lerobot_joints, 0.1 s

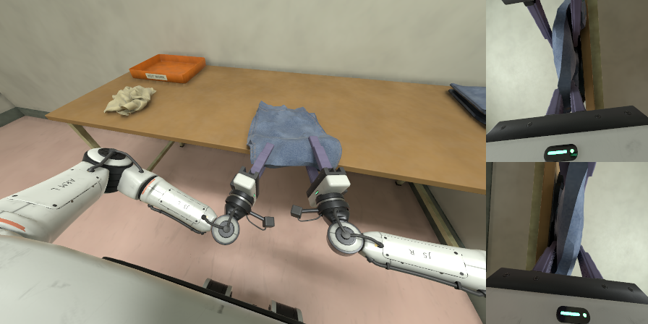R joints 61 43 -103 118 -49 -70 20, 553 -83 845, 95 28 10, -10 -3 99, 51. L joints 61 30 -111 116 -51 -88 18, 514 37 841, 96 -23 17, 16 -5 -99, 14. Torso joints 216. Base. Head 15 48. Camera 146 20 1183, 65 17 -74, 26 -97 0
{"right_j1.pos": 60.7, "right_j2.pos": 42.6, "right_j3.pos": -103.1, "right_j4.pos": 117.8, "right_j5.pos": -49.0, "right_j6.pos": -69.7, "right_j7.pos": 20.4, "right_grip.pos": 40, "left_j1.pos": 61.0, "left_j2.pos": 29.6, "left_j3.pos": -111.2, "left_j4.pos": 116.2, "left_j5.pos": -51.3, "left_j6.pos": -87.7, "left_j7.pos": 18.4, "left_grip.pos": 11, "t1.pos": 215.9, "forward.pos": 0.0, "left.pos": 0.0, "turn_left.pos": 0.0, "pan.pos": 15.0, "tilt.pos": 47.9}

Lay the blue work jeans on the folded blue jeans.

{"right_j1.pos": 60.5, "right_j2.pos": 43.2, "right_j3.pos": -102.8, "right_j4.pos": 118.2, "right_j5.pos": -48.8, "right_j6.pos": -70.3, "right_j7.pos": 20.2, "right_grip.pos": 42, "left_j1.pos": 61.1, "left_j2.pos": 29.7, "left_j3.pos": -111.3, "left_j4.pos": 116.3, "left_j5.pos": -51.3, "left_j6.pos": -87.6, "left_j7.pos": 18.4, "left_grip.pos": 6, "t1.pos": 216.0, "forward.pos": 0.1, "left.pos": 0.0, "turn_left.pos": 0.0, "pan.pos": 14.9, "tilt.pos": 47.9}
